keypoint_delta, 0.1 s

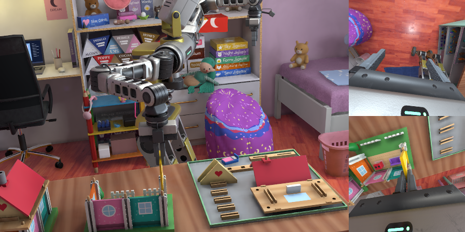R -79 592 1152, 0 100 -3, 100 0 4, 5. L 383 457 2157, 0 100 0, -24 0 -97, 110. Base. Camera 1608, -2 36 93, 100 6 0

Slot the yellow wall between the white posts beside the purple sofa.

R500504498505500503496500502 L500500500 B500500500
